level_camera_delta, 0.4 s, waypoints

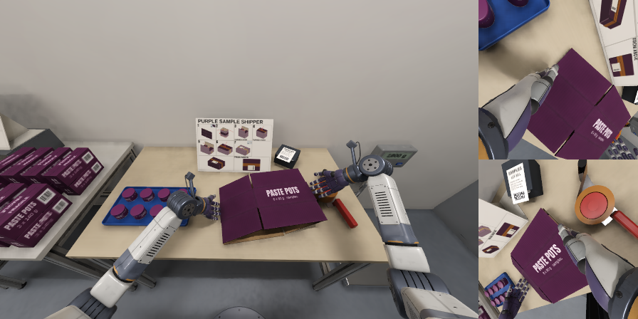R 286 517 417, -93 37 2, 34 84 42, 25, tips 55 104 74, 26 141 100, 6 147 109, -17 138 105, -40 122 85. L -45 591 370, 91 32 26, 39 -86 -32, 26, tips 56 -104 74, 27 -141 100, 4 -148 107, -19 -138 105, -40 -122 85. Base. Head 0 43. Camera 688, 0 68 73, 100 0 0

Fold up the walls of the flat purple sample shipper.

R462471497499505495497t500500500i500503496m497494506r499497503 L525499501500502492487t500500500i500497496m497510509r501504503 B500500500 E501500
